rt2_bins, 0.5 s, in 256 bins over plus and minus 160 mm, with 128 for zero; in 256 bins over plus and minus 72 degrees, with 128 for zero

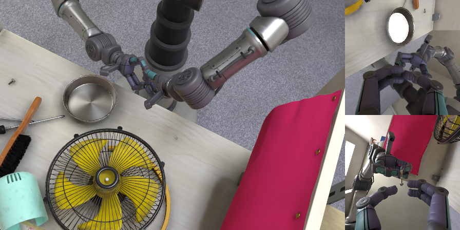R 333 25 175, 42 86 29, 40 11 -91, 13, tips 0 -13 84, 8 12 85, -8 12 85. L 350 30 182, -27 -60 -76, -34 -68 65, 0, tips 0 6 84, 8 -5 84, -8 -2 83. Camera 778 126 913, -46 -2 -89, -33 93 15

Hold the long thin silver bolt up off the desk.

0 134 141 133 128 128 131 215 128 128 128 128 128 128 128 128 128 128 128 128 128 128 128 255 128 128 128 128 128 128 128 128 128
